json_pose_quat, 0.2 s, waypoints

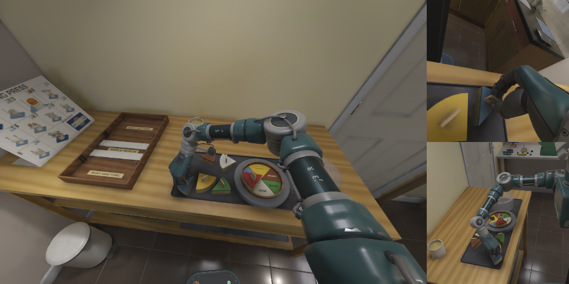R 464 96 1035, 0 0 -100, -78 63 0, 8, tips 15 35 124, 24 59 125, 6 58 125, -10 40 66, -22 40 59. Base. Camera 136 -7 1599, 70 -5 -71, -7 -100 0
{"arm": {"position": [0.464, 0.096, 1.035], "rotation": [0.002, 0.430, -0.903, -0.001], "gripper": 0.008, "thumb": [0.015, 0.035, 0.124], "index": [0.024, 0.059, 0.125], "middle": [0.006, 0.058, 0.125], "ring": [-0.010, 0.040, 0.066], "little": [-0.022, 0.040, 0.059]}, "base": [0.000, 0.000, 0.000]}

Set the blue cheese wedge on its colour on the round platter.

{"arm": {"position": [0.464, 0.096, 1.031], "rotation": [0.003, 0.430, -0.903, 0.004], "gripper": 0.000, "thumb": [0.015, 0.039, 0.124], "index": [0.024, 0.054, 0.125], "middle": [0.006, 0.053, 0.125], "little": [-0.021, 0.039, 0.059]}}
